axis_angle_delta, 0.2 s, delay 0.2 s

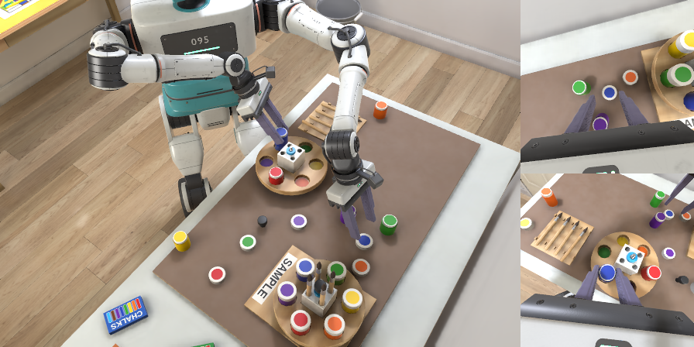R 347 171 865, 26 43 -87, 86 -51 0, 39. L 679 297 833, 28 20 -94, 57 -82 -1, 57. Base. Camera 1188 -25 1790, -61 9 -79, 22 97 -6

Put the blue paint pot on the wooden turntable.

right position: -0.1 0.0 -0.7; rotation: 0.33 0.18 0.92 0.2; gripper: 2.9
left position: 1.6 0.5 -2.5; rotation: -0.47 -0.39 -0.79 0.8
